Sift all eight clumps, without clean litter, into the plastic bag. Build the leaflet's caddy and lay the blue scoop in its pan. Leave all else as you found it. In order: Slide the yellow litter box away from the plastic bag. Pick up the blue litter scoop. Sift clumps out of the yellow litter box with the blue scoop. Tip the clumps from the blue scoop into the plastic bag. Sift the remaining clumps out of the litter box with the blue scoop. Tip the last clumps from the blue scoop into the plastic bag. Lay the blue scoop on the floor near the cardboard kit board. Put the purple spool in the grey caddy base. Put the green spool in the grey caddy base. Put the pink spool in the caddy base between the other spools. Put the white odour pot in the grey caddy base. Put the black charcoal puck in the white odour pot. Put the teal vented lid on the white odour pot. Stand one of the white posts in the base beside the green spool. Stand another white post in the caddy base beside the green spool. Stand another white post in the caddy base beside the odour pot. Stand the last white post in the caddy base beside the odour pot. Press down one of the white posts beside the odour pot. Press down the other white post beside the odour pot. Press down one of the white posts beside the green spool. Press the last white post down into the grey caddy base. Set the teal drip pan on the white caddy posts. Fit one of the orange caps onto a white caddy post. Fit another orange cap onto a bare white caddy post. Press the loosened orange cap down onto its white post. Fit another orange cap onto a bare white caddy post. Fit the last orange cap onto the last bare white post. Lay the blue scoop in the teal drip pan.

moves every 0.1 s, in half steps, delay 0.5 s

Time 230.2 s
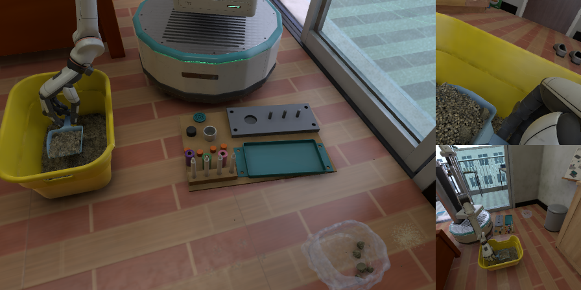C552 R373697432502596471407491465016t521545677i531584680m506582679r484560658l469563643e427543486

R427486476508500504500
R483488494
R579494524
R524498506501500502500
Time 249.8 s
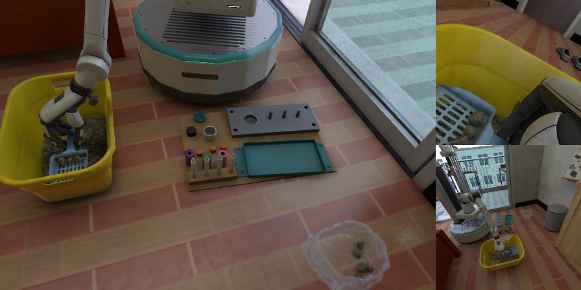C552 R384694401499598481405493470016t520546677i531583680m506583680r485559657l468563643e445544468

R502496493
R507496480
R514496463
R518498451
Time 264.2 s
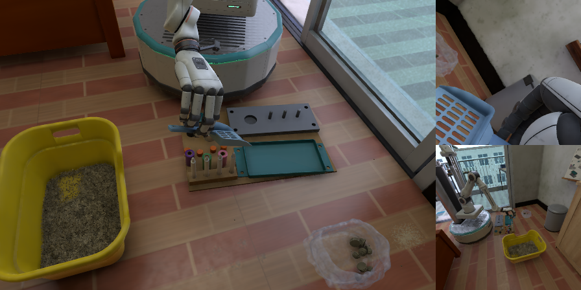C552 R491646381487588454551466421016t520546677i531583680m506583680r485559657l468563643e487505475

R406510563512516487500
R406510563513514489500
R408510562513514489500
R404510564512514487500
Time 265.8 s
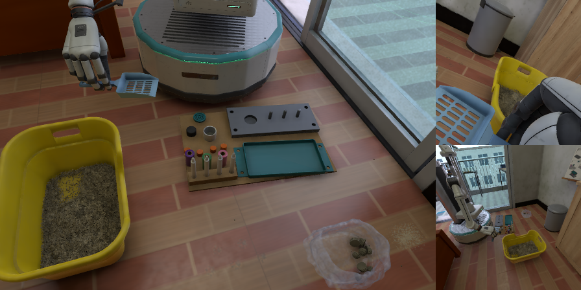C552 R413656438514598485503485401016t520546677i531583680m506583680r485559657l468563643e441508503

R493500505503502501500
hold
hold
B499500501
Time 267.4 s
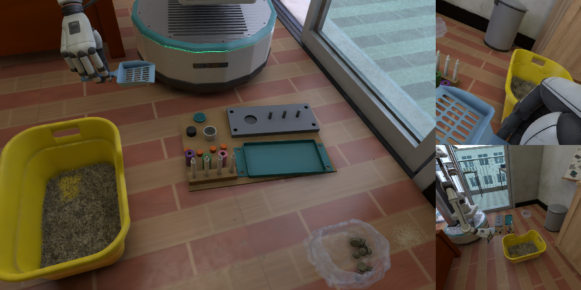C552 R413659450523597496515493401016t520546677i531583680m506583680r485559657l468563643e436514516

E540515
E544517
E532512
hold
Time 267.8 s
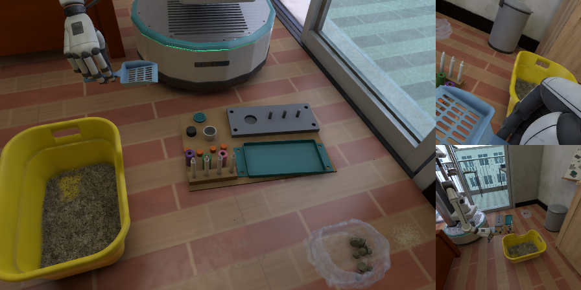C552 R414659450523597496515493401016t520546677i531583680m506583680r485559657l468563643e436514516

hold
hold
hold
hold
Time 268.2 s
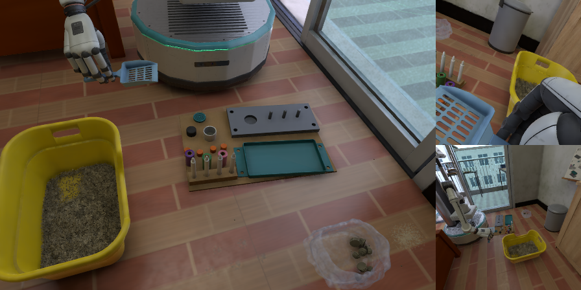C552 R413659450523597496515493401016t520546677i531583680m506583680r485559657l468563643e436514516

hold
R502518500
R502540498498500500500
R504566498
R502582498498500502500
R502596498
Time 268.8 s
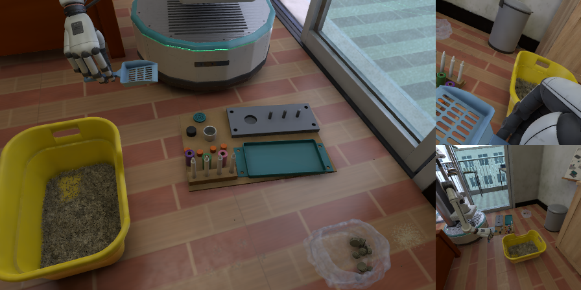C552 R413659450523597496515493401016t520546677i531583680m506583680r485559657l468563643e436514516

R500600500498502502500
R500602502
R500600500
R500600500
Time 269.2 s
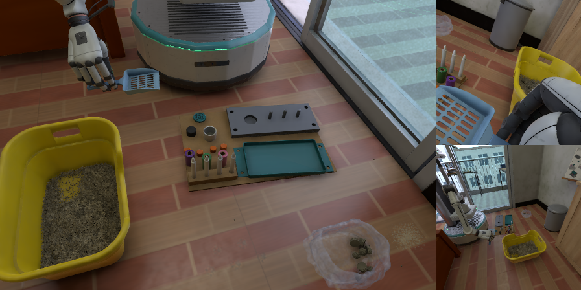C552 R414672450523597496516492402016t520546677i531583680m506583680r485559657l468563643e431523512

R500596500
R500576500498500502500
R500558500
R498540500
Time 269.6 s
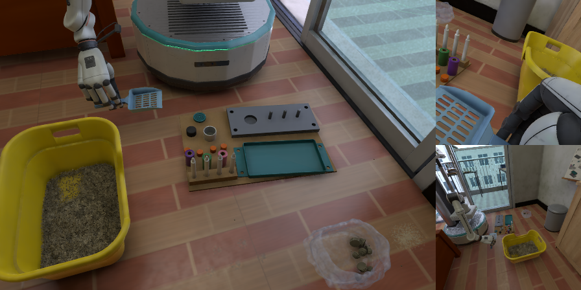C552 R414691450523597495515492402016t520546677i531583680m506583680r485559657l468563643e425537509

R498526500
R500510500
R500506502r500501500
hold
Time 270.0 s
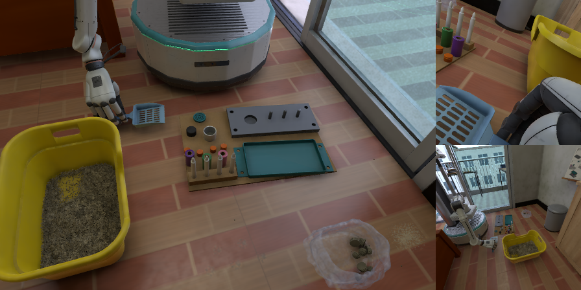C552 R414712450523597495516491402016t520546677i531583680m506583680r485559657l468563643e421558506

hold
R500502500t501502500i504505499m502505499r502489461l506486468
R500498500t501496499i504514499m502512498r501496441l502492446
R500498500t501488499i504514497m503519498l500498452
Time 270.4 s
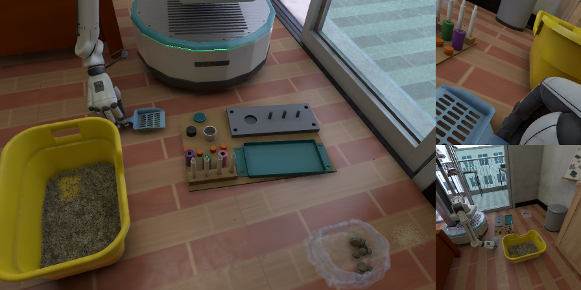C552 R414715449523597494516491402016t521545677i531583680m507582679r485559657l468563643e421561506

Rt500481499i502518498m502520498r499506479l498503477
Rt500488500i499509500m501510501r500501495l500500496
R500494500t500493500i499504501m499502501r500500497l500500497
R500480500t500497500m499497501l500500497
R500464500t500499500r500501498
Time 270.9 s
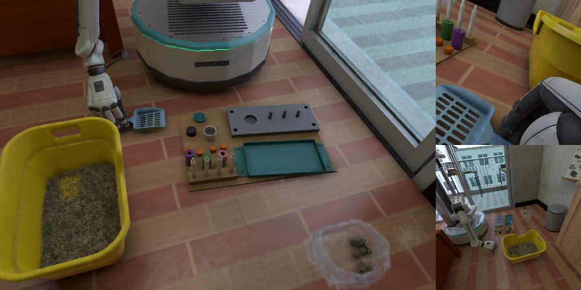C552 R414715449522597495515491402021t521546677i534588679m508588678r487549620l473550611e421561506

R500458500t500501500r500501499l500501498
R500462500r500501499
R500476500r500501499
Rr500501499
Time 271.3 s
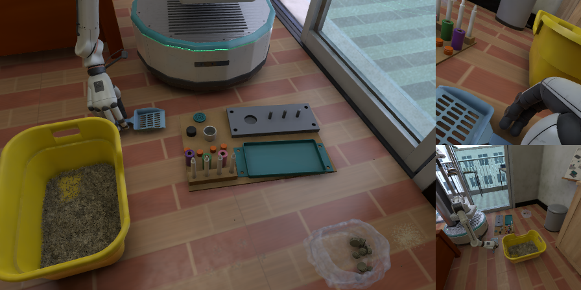C552 R414715449522597495515491402053t522530676i534604678m510604678r486555597l470554588e421560506

Rr500501499
hold
hold
hold
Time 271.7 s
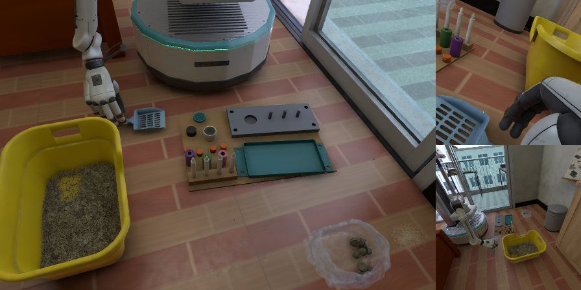C552 R414706449522597494515491402051t522530676i534603678m509602678r486556595l470556585e422552506

hold
R500500500
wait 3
R506490494502506500500t500504500i499497500m500497500
R515482489502512500500t500508499i499496499m500496499r500500498l500500499
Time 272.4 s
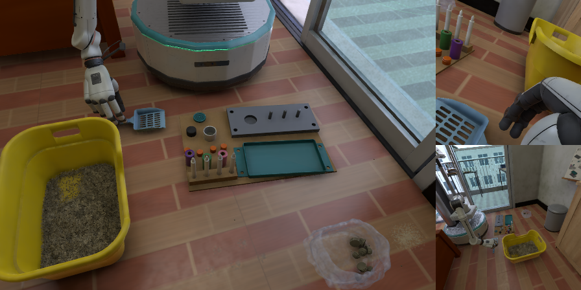C552 R414706449522597495515491402051t522530676i534603678m509602678r486557594l470556585e422552506

R525480481504520502500t500501500i500499500m500498500r500501500l501500500
R535482478506530502500t500504500i500497500m500497500r500500499
R543482472508534504500t501516497i499492499m500492498r500501497l501500497
R545482470510534504500t500501500i500499500m500499500r499500500l500499500
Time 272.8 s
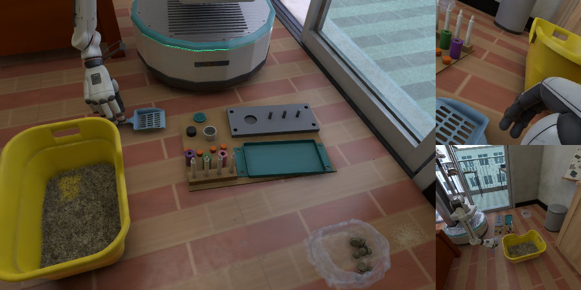C552 R414706449523597495515491401051t522530676i534602678m509602678r486557594l470556585e422552506

R550480466512534507500t499495501m500503501r500500501l500500501
R554480463512532509500
R558478461512530509500
R556476461512528509500
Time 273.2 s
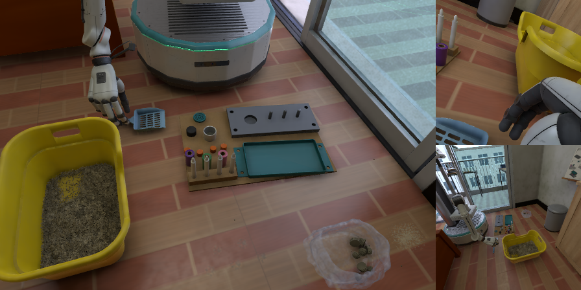C552 R420703445521598494497495400042t522536676i534599678m509598678r486557593l470556584e426546503

R558476461510528508500
R558476461506526508500
R556478461504526506500
R556478461502524506500
